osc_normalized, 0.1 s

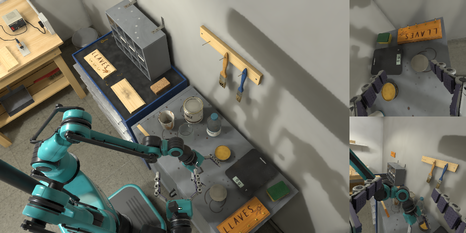R 407 -289 520, 55 83 -7, 83 -56 -5, 116. L 564 -299 185, 30 -53 -79, -95 -19 -24, 105. Camera 272 -596 1509, 23 43 -87, 79 -61 -9

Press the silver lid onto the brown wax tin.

[0.000, 0.000, 0.000, 0.000, 0.000, 0.000, -1.00, 0.004, -0.047, -0.138, -0.034, 0.048, 0.036, -0.83]
